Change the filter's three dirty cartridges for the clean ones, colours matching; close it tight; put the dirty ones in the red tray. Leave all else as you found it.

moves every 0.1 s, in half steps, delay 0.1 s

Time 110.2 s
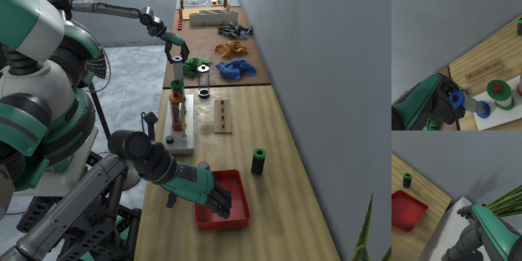C542 R496626334499600500600501500096t515488623i521606624m504606625r487607622l472604602e417595271 L475640527500600500401500487036t515478624i521426625m503427626r488432622l472430609e369574517

L497576501
L498574499
L498562499
L500548500t501482496i500511498m501507498
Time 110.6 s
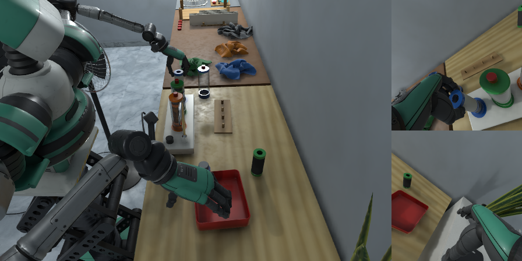C542 R496626334499600500600501500096t515488623i521606624m504606625r487607622l472604602e417595271 L475656527500600500401500487036t515478624i521426625m503427626r488432622l472430609e373575519

L500526500t500494499i500504499m500502499
L498508499500498500500t500501500i500499500m500499500r500499500l500499500
Lt500501500i500498500r500498500l500498500
L500500500t500501500i500498500m500498500r500497500l500497500
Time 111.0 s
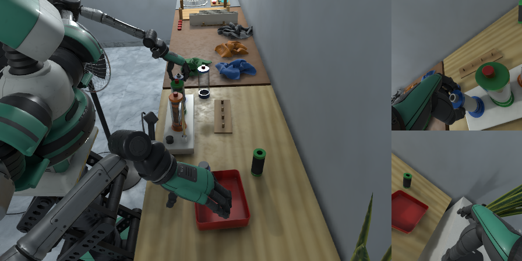C542 R496626334499600500600501500096t515488623i521606624m504606625r487607622l472604602e417595271 L475661527500600500401500486039t515480624i521425625m503426625r488432622l472430609e375576520

Lt500502500i500498500m500497500r500497500l500497500
Lt500506500i500495500m500494500r500493500l500493500
Lt500509500i500492500m500493500r500488500l501491500
Lt500507500i500495500l500489500
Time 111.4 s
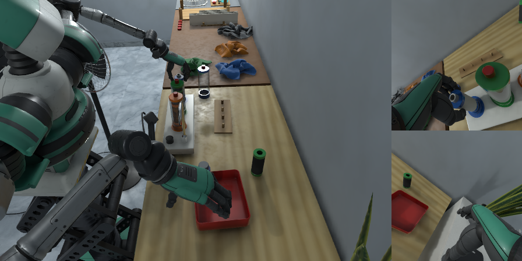C542 R496626334499600500600501500096t515488623i521606624m504606625r487607622l472604602e417595271 L475661527500600500401500486047t515484624i521421625m503421626r488426622l472424609e375576520

Ll500493500
L500490500t500499500i500502500m501501500r500500499l500498500
L500464500
L505438498r500501500
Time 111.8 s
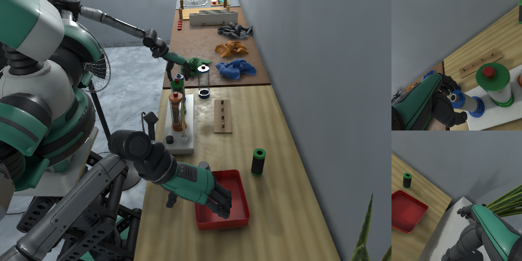C542 R496626334499600500600501500096t515488623i521606624m504606625r487607622l472604602e417595271 L475660527500600500401500486055t515488624i521418625m504418626r488418622l472416609e375576520

L518422491m500501500l500501500
L530416479
L542420456e516510508
L548430432e529516514
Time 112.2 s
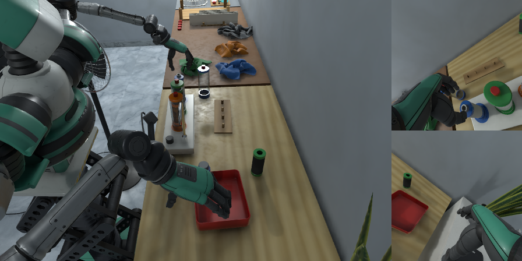C542 R496626334499600500600501500096t515488623i521606624m504606625r487607622l472604602e417595271 L479643524500600500401500486053t515487624i521419625m504419626r488419622l472417609e373574519

L547444416e539518517
L541456407
L536468398
L535478392
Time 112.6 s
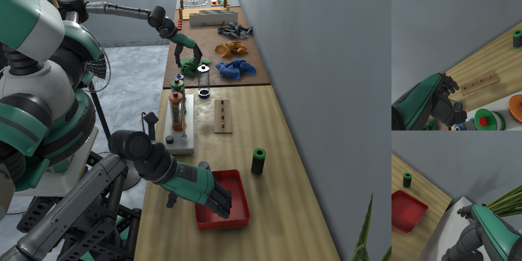C542 R496626334499600500600501500096t515488623i521606624m504606625r487607622l472604602e417596271 L490631502500600500401500486053t515487624i521419625m504419626r488419622l472417609e384579523

L533486391
L531492391
L527496391
L523502389
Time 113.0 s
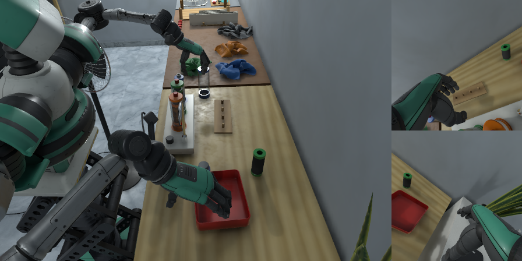C542 R496626334499600500600501500096t515488623i521606624m504606625r487607622l472604602e417595271 L495629482500600500401500486053t515487624i521419625m504419626r488419622l472417609e397586525

L521506388
L519510387e613564468
L519516387503502499500e613556455
L517520388
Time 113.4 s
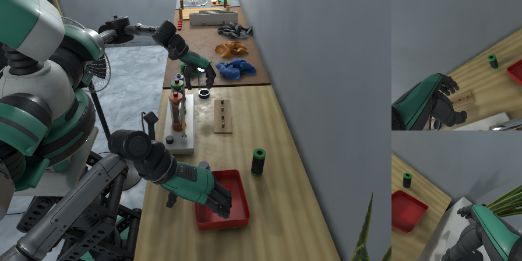C542 R496626335499600500600501500096t515488623i521606624m504606625r487607622l472604602e417595271 L500631458500600500401500486053t515487624i521419625m504419626r488419622l472417609e420601522

L512526388
L510530389
L508536393
L505540394
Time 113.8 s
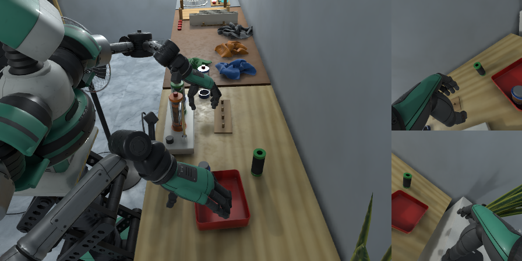C542 R496626334499600500600501500096t515488623i521606624m504606625r487607622l472604602e417595271 L503637435500600501401500487053t515487624i521419625m504419626r488419622l472417609e442611508

L502544396e557530423
L498550399e548528425
L495556404e536530426
L492560412e527534431
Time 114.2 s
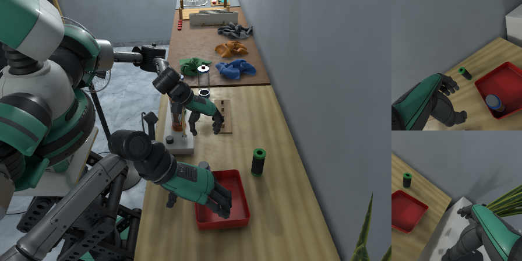C542 R496626334499600500600501500096t515488623i521606624m504606625r487607622l472604602e417595271 L503647413500600501401500487053t515487624i521419625m504419626r488419622l472417609e455618492

L490556429e516530443
L490548448e508524461
L493526474
L497508492498500499500
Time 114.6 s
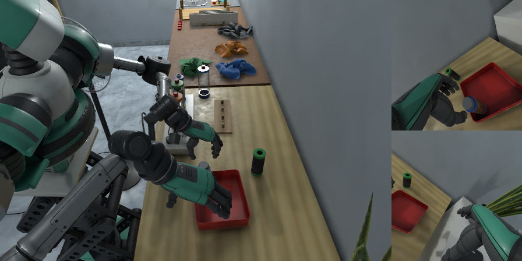C542 R496626334499600500600501500096t515488623i521606624m504606625r487607622l472604602e417595271 L501658399499600501401500487053t515487624i521419625m504419626r488419622l472417609e459624479

hold
hold
hold
L499518502
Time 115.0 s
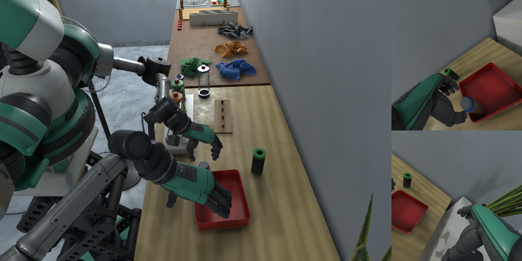C542 R496626334499600500600501500096t515488623i521606624m504606625r487607622l472604602e417595271 L501659399500600500401500487053t515487624i521419625m504419626r488419622l472417609e459625478

L497538501t500497500i500503500m500503500r500503500l500504500
L497546501t500495500i500505500m500505500r500505500l500506500
L497538501i500505500m500505500r500505500
L497522501t500499500i500501500m500501500r500504500
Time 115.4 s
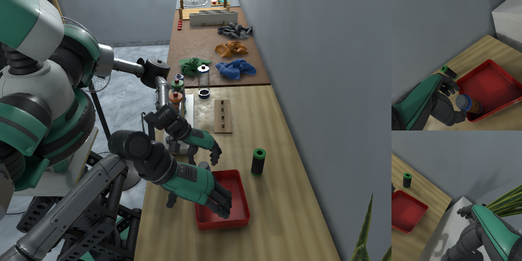C542 R496626334499600500600501500096t515488623i521606624m504606625r487607622l472604602e417595271 L501666399500600500401500487046t515484624i521423625m504423626r488422622l472422609e457628479

L500508500t501495500i500503500m500502500
Lt500499500i500502500
Lt500497500r500505500l500505500
Lt500493499i500504499m500503499r500506500l500506500
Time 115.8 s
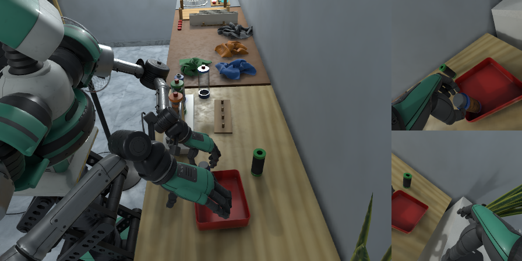C542 R496626334499600500600501500096t515488623i521606624m504606625r487607622l472604602e417595271 L501668399500600500401500487040t515481624i521426625m504425625r488426622l472424609e456629479

Lt500495500i500505500m500505500
Lt500496500i500510500m500510500r500506500l500505500
Lt500497500i500503500m500504500r500505500l500505500
Lt500499500i500499500m500505500
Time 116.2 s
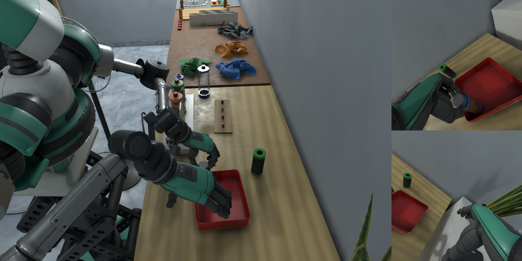C542 R496626334499600500600501500096t515488623i521606624m504606625r487607622l472604602e417595271 L501668399500600500401500487029t515476624i521432625m504432626r488433622l472430609e456629479

Lt500496499i500501499m500500499r500504500l500504500
Lt500492498i499505499m500501499
Lt500494499i500504500
hold
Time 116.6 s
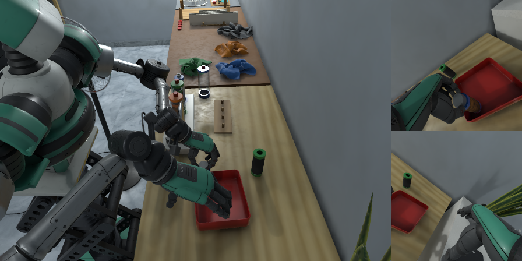C542 R496626334499600500600501500096t515488623i521606624m504606625r487607622l472604602e417595271 L501668399500600500401500487028t515475624i521432625m504432625r488437622l472435609e456629479

Lm500502500
Lt501494499i499504499m500503500l501501500
Li499505499r500501500
L502494501t501493499
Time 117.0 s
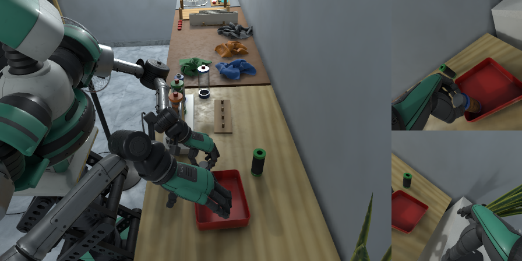C542 R496626334499600500600501500096t515488623i521606624m504606625r487607622l472604602e417595271 L501668399500600500401500487028t515475624i521432626m504432625r488438622l472436609e456629479

L511474505m500503499l500501500
L519450516
L525438545e503466535
L524440574e488462561
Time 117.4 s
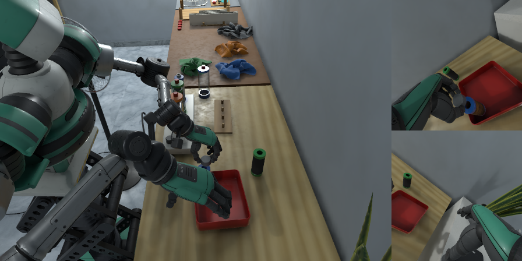C542 R496626334499600500600501500096t515488623i521606624m504606625r487607622l472604602e417595271 L504661401500600500401500487027t515475624i521432626m504433625r488439622l473437609e457627480

L516446595t500492498e471466577
L507454604i500505499e458468582
L498462608e447468586
L494466608
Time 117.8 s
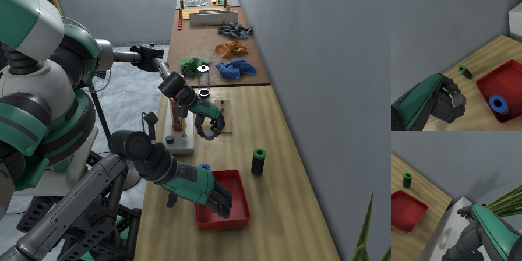C542 R496626335499600500600501500096t515488623i521606624m504606625r487607622l472604602e417595271 L506650422500600500401500487027t515474624i521432626m504433625r488439622l473437609e452619494

L489472608
L487474609
L484478610
L482480609
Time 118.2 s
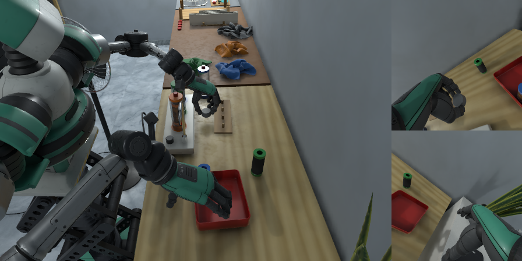C542 R496626334499600500600501500096t515488623i521606624m504606625r487607622l472604602e417595271 L504644448500600500401500487027t515474624i521432626m504433625r488439622l473437609e432609515

L481482608
L480484610
L477488611499500502500
L475490610
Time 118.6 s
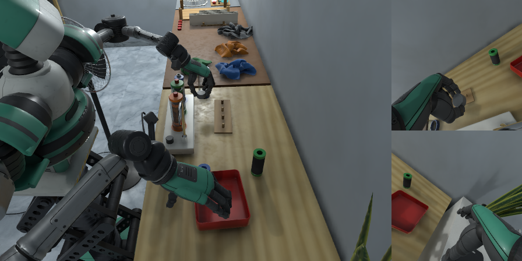C542 R496626334499600500600501500096t515488623i521606624m504606625r487607622l472604602e417595271 L500641468500600500401500487027t515474624i521432626m504433625r488439622l473437609e416600523

L473494611
L471498610e408436497
L469500609e416446490
L467502609e427458486
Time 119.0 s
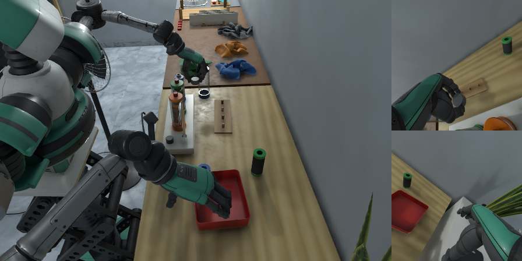C542 R496626334499600500600501500096t515488623i521606624m504606625r487607622l472604602e417595271 L494640491500600500401500487027t515474624i521432626m504433625r488439622l473437609e395585525

L465508608
L462514606
L456520603
L457524597
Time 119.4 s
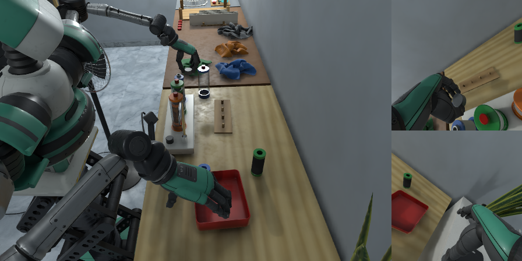C542 R496626334499600500600501500096t515488623i521606624m504606625r487607622l472604602e417595271 L486642514500600500401500487027t515474624i521432626m504433625r488439622l473437609e381577522

L461526581
L467526564
L480516537
hold
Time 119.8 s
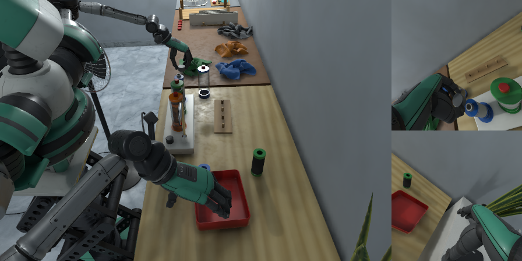C542 R496626334499600500600501500096t515488623i521606624m504606625r487607622l472604602e417595271 L478647530500600500401500487027t515474624i521432626m504433625r488439622l473437609e375574519

hold
hold
hold
L488504488513500491500e481490489
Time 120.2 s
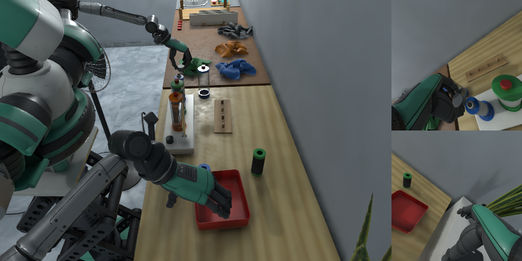C542 R496626334499600500600501500096t515488623i521606624m504606625r487607622l472604602e417595271 L478647531500600500401500487027t515474624i521432626m504433625r488439622l473437609e374574519

L479508474527500482500e463482480
L474508463533500478500e455494478
L478504463531502477500e448526484
L487508476519502485500e464534491
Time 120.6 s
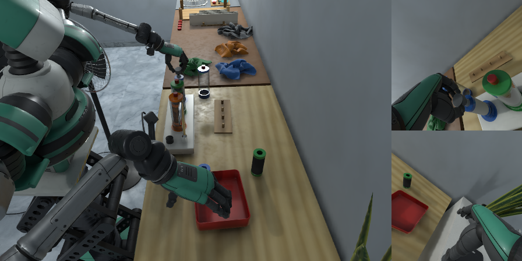C542 R496626334499600500600501500096t515488623i521606624m504606625r487607622l472604602e417595271 L474649526512598518402514488027t515474624i521432626m504433625r488439622l473437609e368572516

L496510494e487520498
L504510506e503506504
L509504509e506502505
L507500508e505500504
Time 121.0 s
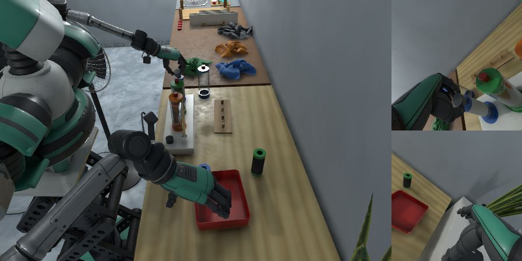C542 R496626335499600500600501500096t515488623i521606624m504606625r487607622l472604602e417595271 L474651525517596523402519490027t515474624i521432626m504433625r488439622l473437609e364577515

L505500509e507496504
L503500508489500508500t499492498i500506498
L505502509476500517500
L506502510472498522500
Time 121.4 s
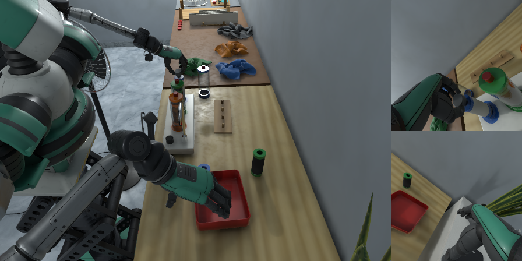C542 R496626334499600500600501500096t515488623i521606624m504606625r487607622l472604602e417595271 L475651526513597518402515489027t514475624i521433625m504433625r488439622l473437609e366575516

L507502508472498520500
L504502502480500513500
L499502497488500507500
L497504496
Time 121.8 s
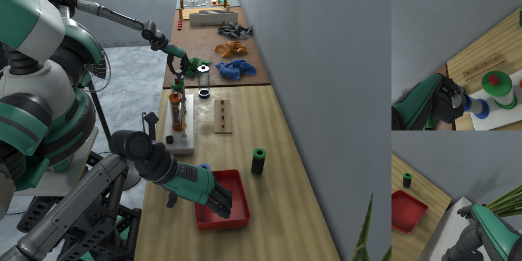C542 R497626334499600500600501500096t515488623i521606624m504606625r487607622l472604602e417595271 L475652527500600501401500487027t514475624i521433625m504433625r488439622l473437609e374570518

L498504499t502492498
hold
hold
L500500500
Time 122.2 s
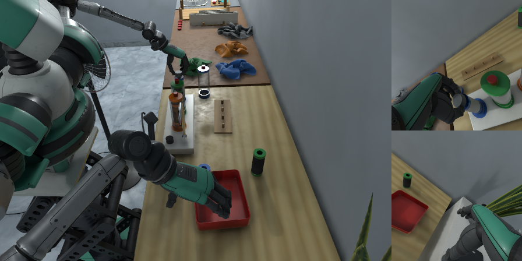C542 R496626334499600500600501500096t515488623i521606624m504606625r487607622l472604602e417595271 L475652526500600500401500487027t514475624i521433625m504433625r488439622l473437609e374570518

hold
hold
L500506500
L500512500t501494499i499504499
L500510500t500498500i500502500m500501500
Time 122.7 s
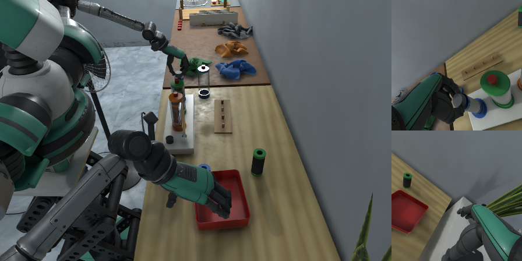C542 R496626334499600500600501500096t515488623i521606624m504606625r487607622l472604602e417595271 L475653526500600500401500487027t515475624i521433625m504433625r488439622l473437609e375571518

L500504500500498500500t500501500i500499500m500499500
Lt500501500m500498500r500498500l500498500
Lt500502500i500498500m500498500r500497500l500497500
Lt500502500i500497500m500497500r500496500l500497500
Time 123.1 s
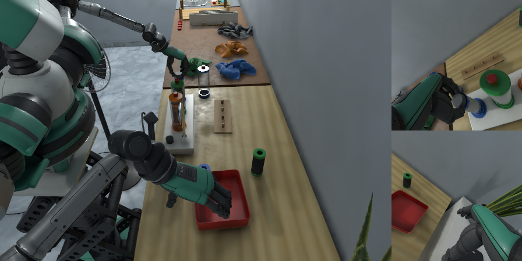C542 R496626334499600500600501500096t515488623i521606624m504606625r487607622l472604602e417595271 L475654526500600500401500486030t514477624i521432625m504432625r488438622l473436609e375571518

Lt500505500i500495500m500494500r500494500l500494500
Lt500507500i500492500m500491500r500487500l500486500
Lm500493500r500487500
L500492500l500491500
